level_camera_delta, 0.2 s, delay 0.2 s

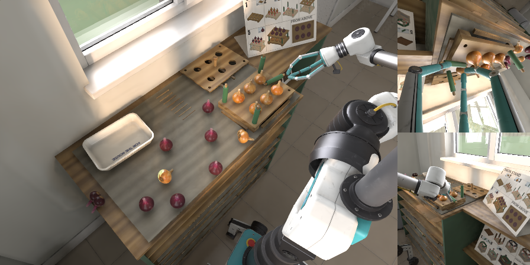R 400 853 881, -77 63 2, -52 -62 -59, 27, tips 0 -42 200, 7 4 199, -8 4 200. Base. Camera 969, -1 83 56, 100 1 0

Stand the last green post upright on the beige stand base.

R495501508473528491501t500500500i500500500m500500500 B500500500
